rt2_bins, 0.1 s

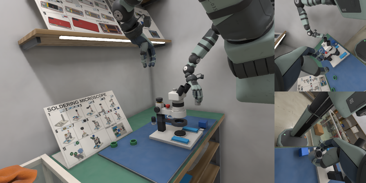R 366 -218 172, 0 0 -100, -65 76 0, 27, tips 12 18 104, 21 57 105, 5 58 105, -8 35 48. L 396 199 414, 0 -1 -100, -8 100 0, 30, tips 12 -18 105, 20 -60 105, 5 -61 105, -9 -34 55. Base. Camera 41 677 420, 65 -74 -18, -76 -65 -11

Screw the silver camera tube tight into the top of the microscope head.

0 130 138 143 128 128 125 215 128 128 128 128 128 128 128 128 128 128 128 128 128 128 128 128 128 128 160 128 128 128 128 128 128 128 128 128 128 128 128 128 128 128
